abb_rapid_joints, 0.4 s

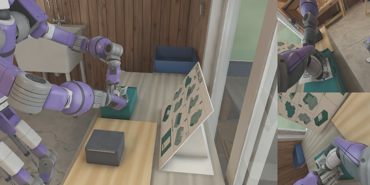R joints 99 28 -112 95 -14 -9 -136, 518 110 121, 1 100 0, 66 -1 -75, 12, tips 15 28 124, 15 68 125, 7 43 74, -10 40 66. L joints 63 49 -46 102 85 -70 -47, 458 148 81, 2 1 -100, -14 99 0, 31, tips 15 -24 124, 24 -71 125, 7 -69 125, -10 -40 66. Torso joints 448. Base. Camera 700 -872 646, -9 88 -47, 99 11 1
T_ROB_R: MoveAbsJ [99.2,28.3,-111.9,94.5,-14.4,-9.1,-136.0], vmax, fine, tool0;
T_ROB_R: g_MoveTo 12.5;
T_ROB_R: Set_thumb [14.6,28.0,124.3];
T_ROB_R: Set_index [14.7,67.7,125.5];
T_ROB_R: Set_middle [6.6,43.3,73.9];
T_ROB_R: Set_ring [-10.1,40.4,65.6];
T_ROB_L: MoveAbsJ [63.3,48.8,-46.1,102.2,85.2,-70.0,-46.5], vmax, fine, tool0;
T_ROB_L: g_MoveTo 31.4;
T_ROB_L: Set_thumb [14.8,-23.8,124.3];
T_ROB_L: Set_index [23.6,-70.9,125.4];
T_ROB_L: Set_middle [6.7,-69.5,125.1];
T_ROB_L: Set_ring [-10.1,-40.3,65.8];
Set_torso [448.3];
Set_base [0.0,0.0,0.0];

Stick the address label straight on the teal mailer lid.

T_ROB_R: MoveAbsJ [99.0,29.5,-111.6,94.8,-14.9,-8.3,-136.1], vmax, fine, tool0;
T_ROB_R: g_MoveTo 11.8;
T_ROB_R: Set_thumb [14.7,28.5,124.3];
T_ROB_R: Set_index [14.7,65.5,125.4];
T_ROB_R: Set_middle [6.6,43.4,74.1];
T_ROB_R: Set_ring [-10.1,40.4,65.7];
T_ROB_L: MoveAbsJ [63.3,48.6,-46.3,101.9,84.9,-70.2,-46.5], vmax, fine, tool0;
T_ROB_L: g_MoveTo 33.0;
T_ROB_L: Set_thumb [15.0,-23.8,124.3];
T_ROB_L: Set_index [23.6,-71.0,126.2];
T_ROB_L: Set_middle [5.7,-72.4,126.4];
T_ROB_L: Set_ring [-10.1,-40.2,65.8];
Set_base [0.0,0.1,0.0];
